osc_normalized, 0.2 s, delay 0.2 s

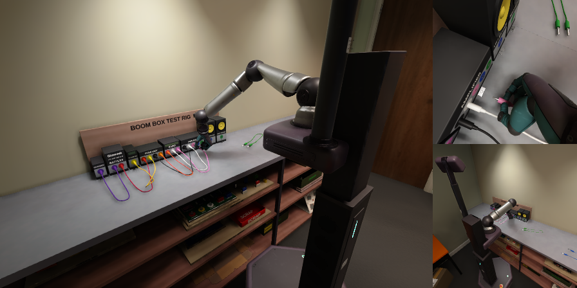R 649 147 32, 34 44 -83, 0 -88 -47, 0, tips 18 37 106, 19 55 108, 7 46 62, -10 43 56, -22 41 51. Base. Camera -310 692 515, 75 -53 -38, -59 -81 -3

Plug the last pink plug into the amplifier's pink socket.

[0.000, 0.000, 0.000, 0.000, 0.000, 0.000, 1.00, -0.007, -0.048, 0.038, -0.013, 0.037, 0.038, 0.000, -0.001, -0.009, 0.000, 0.000, 0.000, -0.001, 0.004, -0.006, 0.000, 0.000, 0.000]
